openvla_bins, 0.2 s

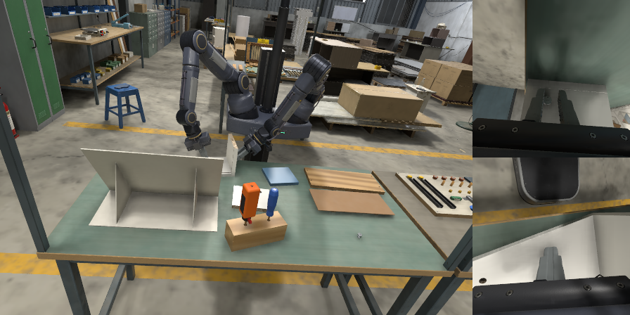R -144 1 1288, 32 78 54, 95 -29 -14, 0. L 1 -3 1304, -76 62 19, 20 50 -84, 21. Base. Camera 682, 11 -86 -49

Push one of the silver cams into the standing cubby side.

128 128 128 128 128 128 0 126 130 124 128 128 128 50 128 128 128
